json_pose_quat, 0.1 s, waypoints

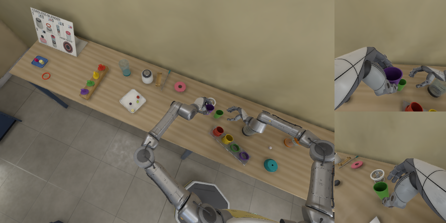R 746 24 149, 1 66 -76, 100 -4 -2, 53, tips 13 16 134, 25 85 135, 7 86 135, -11 86 131. L 701 212 318, 0 -66 -75, -100 2 -1, 41, tips 14 -22 134, 25 -79 136, 6 -79 136, -11 -74 131. Base. Camera 234 442 1365, 36 3 -93, 14 -99 2
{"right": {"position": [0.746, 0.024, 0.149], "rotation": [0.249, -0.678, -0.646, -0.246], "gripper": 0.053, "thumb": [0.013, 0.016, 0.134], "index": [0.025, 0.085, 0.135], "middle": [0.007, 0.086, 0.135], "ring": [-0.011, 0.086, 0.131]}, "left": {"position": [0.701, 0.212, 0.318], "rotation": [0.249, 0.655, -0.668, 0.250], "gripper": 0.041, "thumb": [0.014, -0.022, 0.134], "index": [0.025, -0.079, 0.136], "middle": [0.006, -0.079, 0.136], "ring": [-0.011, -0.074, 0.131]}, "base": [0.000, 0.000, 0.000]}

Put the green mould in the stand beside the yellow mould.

{"right": {"position": [0.776, 0.026, 0.140], "rotation": [0.257, -0.642, -0.680, -0.242]}, "left": {"position": [0.700, 0.212, 0.319], "gripper": 0.026, "thumb": [0.014, -0.028, 0.133], "index": [0.025, -0.075, 0.135], "middle": [0.006, -0.076, 0.134]}}
